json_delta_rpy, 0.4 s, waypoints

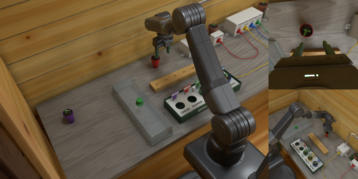R 702 -136 117, -1 0 -100, 1 -100 0, 68. Base. Camera -254 555 1077, 61 -31 -73, -51 -86 -6

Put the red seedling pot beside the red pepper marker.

{"arm": {"position": {"x": 40.4, "y": 25.4, "z": -4.6}, "rotation": {"roll": 0.1, "pitch": -0.3, "yaw": 0.0}}, "base": {"forward": -0.1, "left": -0.1, "turn_left": 0.0}}
